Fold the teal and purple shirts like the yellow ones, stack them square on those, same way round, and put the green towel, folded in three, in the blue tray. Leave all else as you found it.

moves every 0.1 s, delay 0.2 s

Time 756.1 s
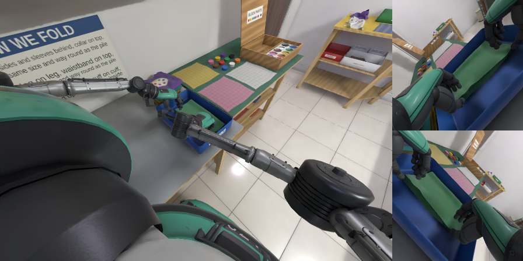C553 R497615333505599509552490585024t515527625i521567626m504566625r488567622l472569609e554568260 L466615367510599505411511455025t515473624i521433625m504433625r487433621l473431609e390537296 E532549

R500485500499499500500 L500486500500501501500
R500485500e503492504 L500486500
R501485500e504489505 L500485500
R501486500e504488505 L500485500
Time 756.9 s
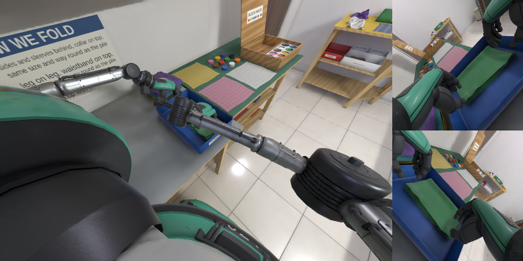C553 R497604333505600508550491586024t515527625i521567626m504566625r488567622l472569609e556561263 L466604368508600504410509456025t515473624i521433625m504433625r487433621l473431609e388541292 E532549

R501485501500499500500e504487505 L501485501
R501485501e504487505 L500486500499501500500
R500485500e503486505 L501485501
R500485500e503486504 L500485500500501500500
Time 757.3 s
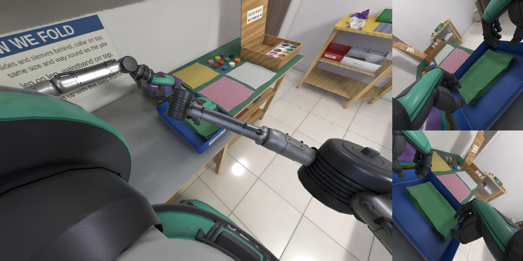C553 R498598333504600508549491587024t515527625i521567626m504566625r488567622l472569609e558556265 L466598368508600504410509457025t515473624i521433625m504433625r487433621l473431609e388541292 E532549

R500488500500499500500e503487503 L501488500
R501491500e503489503 L500491500
hold
hold
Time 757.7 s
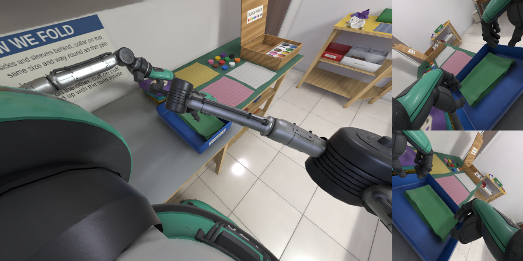C553 R498593334504600508549491587024t515527625i521567626m504566625r488567622l472569609e559551266 L466593368508600504410509458025t515473624i521433625m504433625r487433621l473431609e388541292 E532549

R500499500
hold
hold
R505495498t500495500i500505500m500506500r500506500l500505500 L500495496500499500500t500506500i500495500m500494500r500494500l500494500
R511491496501499500500t500490500i500510500m500511500r500510500l500511500e514489499 L500489493501498499500t500511500i500489500m500489500r500489500l500489500
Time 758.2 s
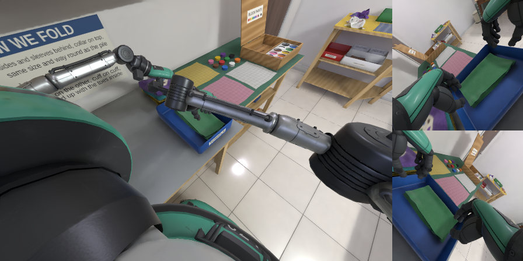C553 R498592333504600508549491587024t515527625i521567626m504566625r488567622l472569609e559550267 L466592368508600504410509458025t515473624i521433625m504433625r487433621l473431609e388541292 E532549

R518484494502498499500t500485500i500515500m500514500r500511500l500516500e523481499 L500481489501497498500t500516500i500484500m500485500r500488500l500486500
R523479491503497498500t500483500i500517500m500516500r500513500l500517500e528480497 L500476485501496497500t500518500i500482500m500484500r500486501l500486500
R525477490503497498500t500482500i500518500m500517500r500515500l500516498e530478495 L500475483501495497500t500518500i500482500m500482500r500484500l500486498
R526477490503497499500t500481500i500515500m500519500r500519500l500514496e530477492 L500474484502495497500t500518500i500483500m500482500r500483500l500487496
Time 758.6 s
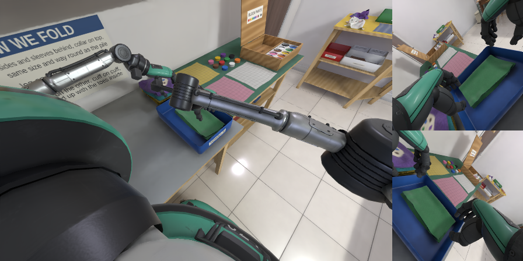C553 R503587332505599510547489588048t515515625i521579626m504578625r488577622l472582609e567545266 L466587365510599505411512456050t515485625i521420626m504421625r487422622l472418610e387546287 E532549

R526478491502497499500t500484499i500517499m500519500r500521500l501511495e529481490 L499475484502495498500t501516499i500487500m500482500r500479499l500487494
R527480491502497498500t500487498i500513499m500514500r500513499e528488488 L499477484501495498500t500513498i500491499m500487499
R528482490502498498500r500509499l500507496e527492487 L500480484501495497500i500494498l499491496
R528483490503498498500r500504499e528493484 L501481485501496497500l499494497
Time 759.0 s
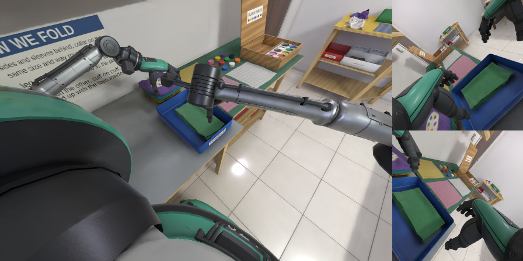C553 R513579328506599514543485589093t515493624i521601625m504602626r487601622l472599605e579538262 L466576358514599509415516450094t515507624i521399626m504398626r487398622l473403606e385552280 E532549

R529485489503498499500e528493482 L500483485501496497500t500501500
R529486489503499499500 L500484485502496498500l500498499
R530488488502499499500 L500486485502496498500
R530488489503499498500 L501486485502496498500
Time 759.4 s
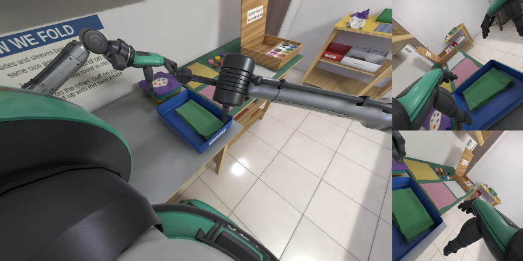C553 R525572324508598519540480590096t515488623i521605624m504606626r487606621l473602603e590535255 L466569352517598512419521445096t515513623i521399626m504393625r487393621l472396603e385556275 E532549

R531488489503498498500 L500486486501496497500m500500501
R532489488503498499500 L500487486501496497500
R532489488502498499500e524494471 L500487486502496497500
R532489488502499499500e523499470 L501487485502496498500
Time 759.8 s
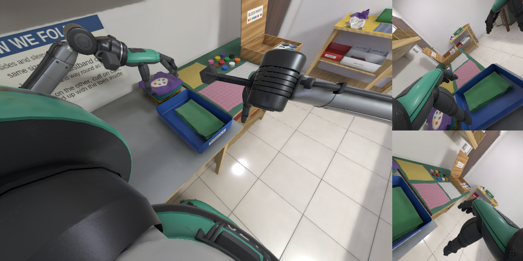C553 R537567320509597523537475589096t515488623i521605624m504606626r487606621l473602603e601534245 L466563347520597515423525441096t515512623i521399626m504393625r487393621l472396602e385559271 E532549

R531489488503499498500e521501469 L501487485502497498500
R531490488503499498500 L500488486501497498500
R525490491502499499500 L500489489501497498500
R518493493501499499500 L500492492501497498500
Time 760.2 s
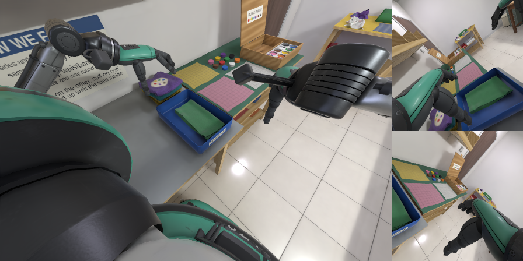C553 R550563315511596527535471589096t515488623i521605624m504606626r487606621l473602603e609534232 L467558341522596519427529438096t515512623i521399626m504393626r487393621l472396602e386562267 E532549

R509496497 L500495496
R504499499
hold
hold
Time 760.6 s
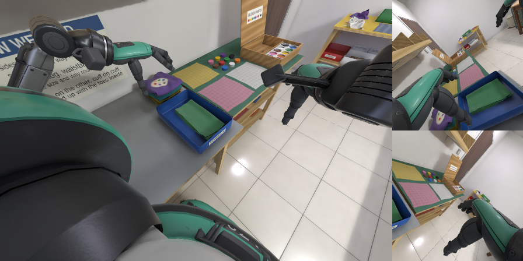C553 R556560313511595529534469589096t515488623i521605624m504606626r487606621l473602603e612533227 L467556338523595521430532436096t515512623i521399626m504393626r487393621l472396602e386564265 E532549

hold
hold
hold
hold
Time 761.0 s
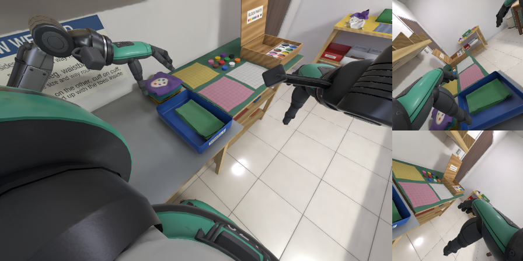C553 R557561313511595529534469589096t515488623i521605624m504606626r487606621l473602603e612533227 L467556338523595521430532436096t515512623i521399626m504393626r487393621l472396602e386564265 E532549

hold
hold
hold
hold
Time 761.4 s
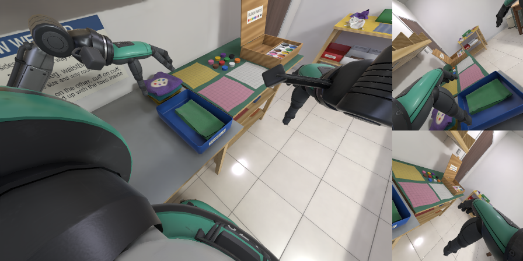C553 R557561313511595529534469589096t515488623i521605624m504606626r487606621l473602603e612533227 L467556338523595521430532436096t515512623i521399626m504393626r487393621l472396602e386564265 E532549

hold
hold
hold
hold
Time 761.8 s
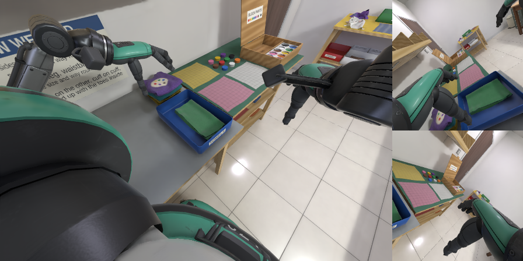C553 R557561313511595529534469589096t515488623i521605624m504606626r487606621l473602603e612533227 L467556338523595521430532436096t515512623i521399626m504393626r487393621l472396602e386564265 E532549

done
